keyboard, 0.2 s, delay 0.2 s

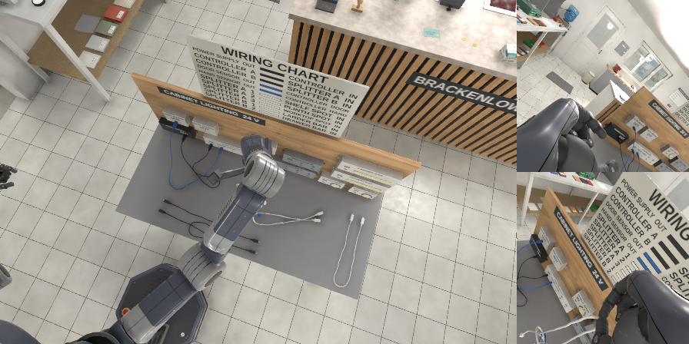R -19 816 300, 0 100 0, -16 0 99, 0, tips 17 38 107, 19 52 109, 7 45 63, -10 43 56, -22 42 51. L -869 1068 330, 99 14 2, 2 0 -100, 18, tips 15 -24 124, 15 -70 126, 6 -43 75, -10 -40 66, -22 -39 59. Base. Camera 1402, 0 95 31, 100 0 0

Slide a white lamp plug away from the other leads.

R> a7 w2 L> x1 B 0 -6 -0.1
